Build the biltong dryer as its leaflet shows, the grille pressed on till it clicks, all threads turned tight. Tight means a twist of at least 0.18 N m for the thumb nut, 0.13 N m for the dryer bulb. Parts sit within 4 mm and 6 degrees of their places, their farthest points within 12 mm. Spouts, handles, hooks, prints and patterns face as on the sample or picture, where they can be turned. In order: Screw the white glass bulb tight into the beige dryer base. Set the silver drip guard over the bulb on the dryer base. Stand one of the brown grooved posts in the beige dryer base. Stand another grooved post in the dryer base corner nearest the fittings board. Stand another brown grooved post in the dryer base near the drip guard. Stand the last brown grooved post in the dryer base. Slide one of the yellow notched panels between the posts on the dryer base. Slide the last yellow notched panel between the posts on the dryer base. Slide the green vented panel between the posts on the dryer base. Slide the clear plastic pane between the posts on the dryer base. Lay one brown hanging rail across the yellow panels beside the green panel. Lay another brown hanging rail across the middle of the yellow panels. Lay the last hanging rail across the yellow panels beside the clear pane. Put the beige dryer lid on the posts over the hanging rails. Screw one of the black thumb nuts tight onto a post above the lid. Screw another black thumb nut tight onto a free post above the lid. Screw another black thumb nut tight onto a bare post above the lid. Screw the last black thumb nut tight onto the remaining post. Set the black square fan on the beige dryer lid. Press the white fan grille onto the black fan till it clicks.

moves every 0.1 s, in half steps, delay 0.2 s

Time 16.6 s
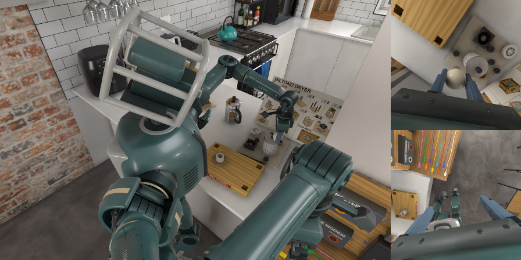C540 R548622301500600500478500403110e490578254 L598690448500600500523500597041e537619490

B468492562
B471493558
L500500498 B476494547
B486497529
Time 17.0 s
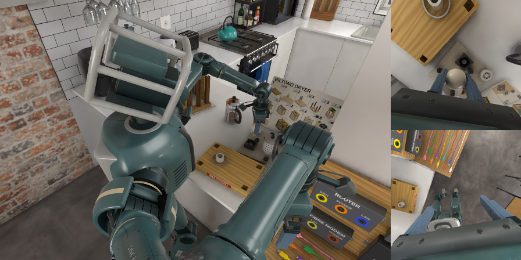C540 R546622313500600500493500400110e496578258 L573690467500600500508501600041e506619498

hold
hold
hold
hold
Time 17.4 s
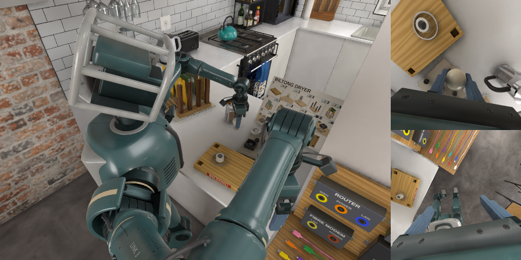C540 R544622320500600500502500400110e499578261 L556690476500600499499501600041e487619501

hold
hold
hold
hold
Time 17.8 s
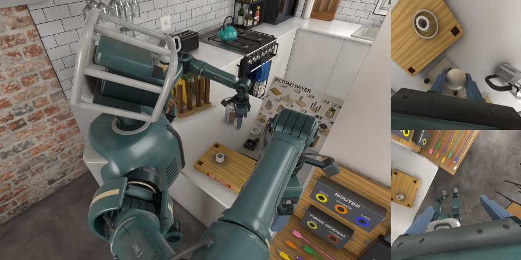C540 R544622320500600500502500400110e500578261 L557690476500600500499500600041e488619501

hold
L484506479500472500500
L467514456500442500500
L459518444500430500500
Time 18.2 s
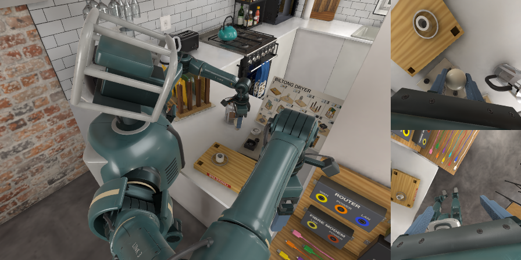C540 R544622320500600500502500400110e500578261 L556691474500600500492500600041e487619501

L461518444500428500500
L461518446500428500500
L461516446500428500500
L459516446500428500500e504498499
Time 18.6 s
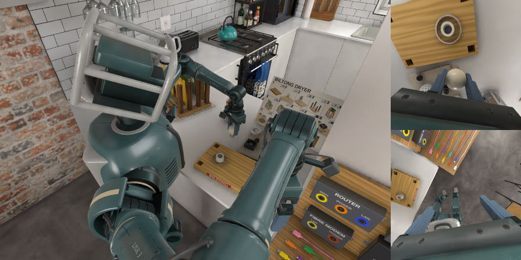C540 R544622320500600500502500400110e500578261 L547695463500600500444500583041e485620502

L461516446500428500500e509496497
L461518446498428502500e513502494
L461520446498430502500e515504495
L465522455500438500500
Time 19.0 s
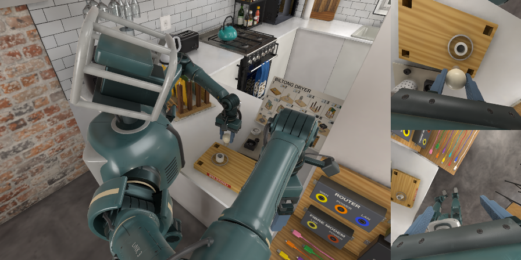C540 R544622320500600500502500400110e500578261 L539698451500600500410500544041e487621501

L472526464500450500500
L485520479500472500500
hold
L500502500
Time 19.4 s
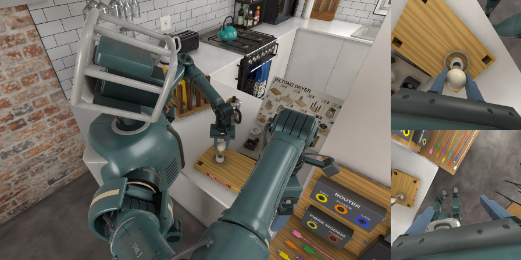C540 R544622320500600500502500400110e499578261 L533703443501600500401501511041e490622500

hold
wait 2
L500508500
L500518500
L500520500e504514499
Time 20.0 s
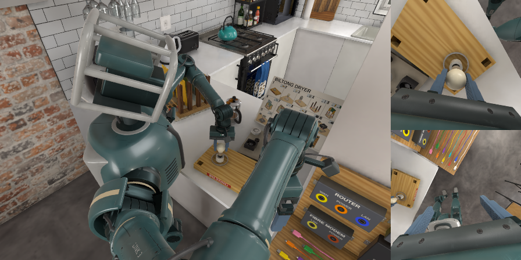C540 R544622320500600500502500400110e499578261 L533704443501600500401501511041e491622500

L500516500e500514502
L500510500
L500504500
L500500500
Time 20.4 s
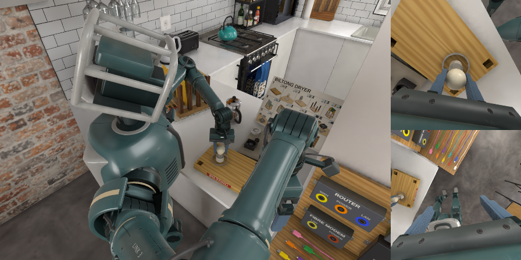C540 R544622320500600500502500400110e499578261 L533707443501600500401501511041e491624500

hold
L500500500
L500508500
L500516500
L500512500
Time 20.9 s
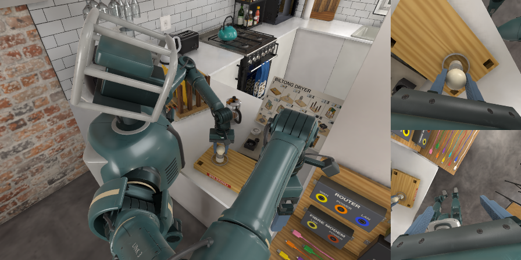C540 R544622320500600500502500400110e500578261 L533708443501600500401501511041e491624500

hold
hold
L500506500500546500500
L500508500500592500500
L500508500500614500500
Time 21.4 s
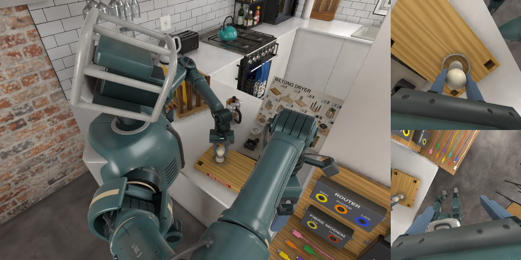C540 R544622320500600500502500400110e500578261 L533709443501600500401501513041e492624500

L500508500500616500500e505494497
L500508500500616500500e505498497
L500508500500616500500e502508500
L500508500500618500500e500508498
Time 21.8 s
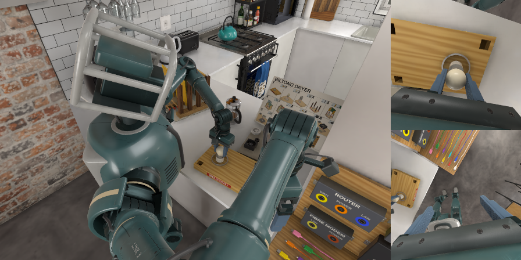C540 R544622320500600500502500400110e500577261 L533709443501600500440501580041e492624499

L500508500500618500500e502500498
L500508500500616500500e502496500
L500508500500616500500e502496500
L502508500500618500500
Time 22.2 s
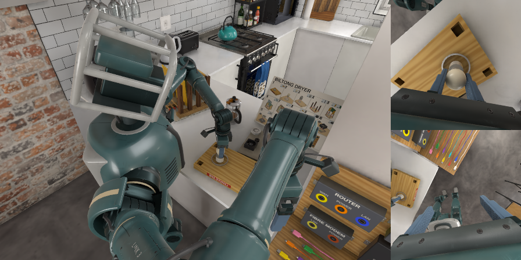C540 R544622320500600500502500400110e500578261 L533709444500600500519500598041e492624500

L502508500500618500500
L502508500500616498500
L502508500500616498500
L502508500500616498500
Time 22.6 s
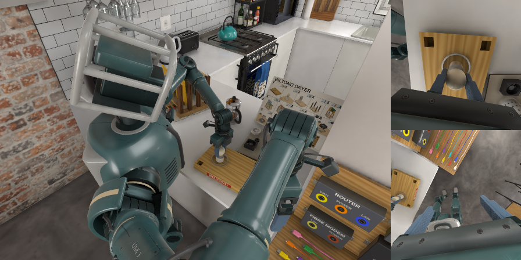C540 R544622320500600500502500400110e500578261 L533709444500600499586500552041e492624499

L502508500502616498500
L502506500502618498500
L502506500500618500500e500508502
L500506500500618500500
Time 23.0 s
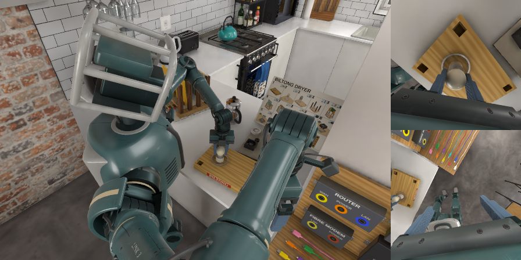C540 R544622320500600500502500400110e500578261 L533709444500600500596500472041e493624499

L500506500500616500500
L500506500500618500500
L500506500500618500500
Re500500500 L500506500500616500500e507492497
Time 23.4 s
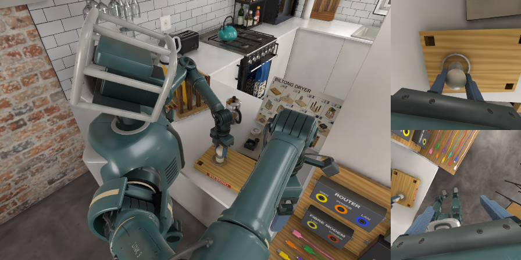C540 R544622320500600500502500400110e500578261 L533709444500600500544500410041e492625500

L500506500500616500500
L500506500500618500500
L500506500500610500500
L500506500500570500500
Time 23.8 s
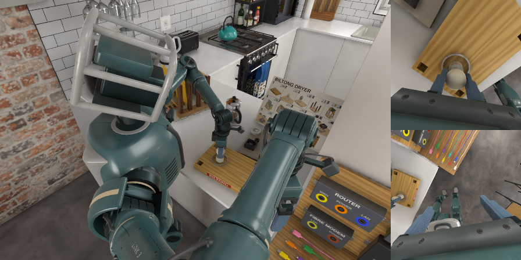C540 R544622320500600500502500400110e500578261 L533709443500600500473500404041e493623499

L500506500500528500500
hold
hold
L500504500500500500510
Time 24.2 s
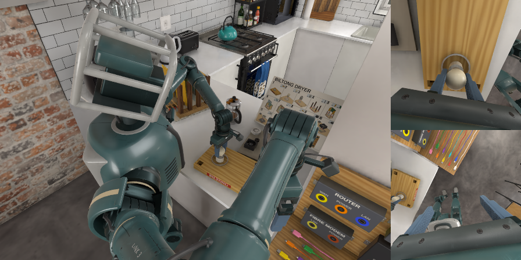C540 R544622320500600500502500400110e500578261 L533709443500600500429500430041e493623499

L500502500500494500500
L500500500500456500500e500496500
L500498500500414500500
L500498498500392500500
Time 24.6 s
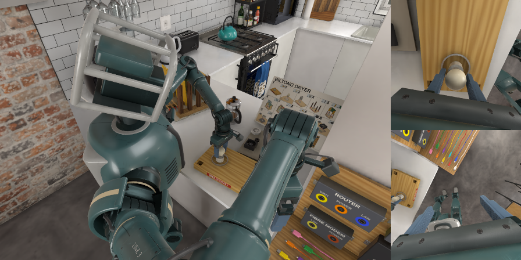C540 R544622320500600500502500400110e500578261 L533710444500600500432500427051e493623499

L500500500500390500500
L500500500500388500500e498502502
L500500500500388500500
L500500500500388500500
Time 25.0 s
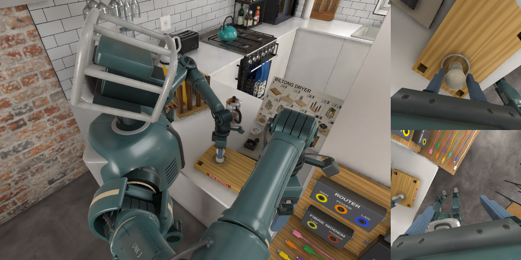C540 R544622320500600500502500400110e499578261 L533709443500600500501500400051e492624499

L500502502500388500500
L502500502500388500500e497504504
L500500500500388500500
L500500500498388500500
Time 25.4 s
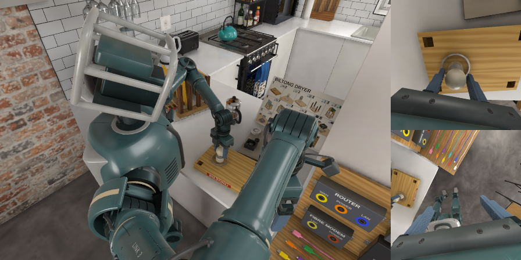C540 R544622320500600500502500400110e500578261 L533710444500600500573500432051e492625500

L500500500498388500500e498500502
L500500500500388500500
L500500500500388500500
L498502500500388500500
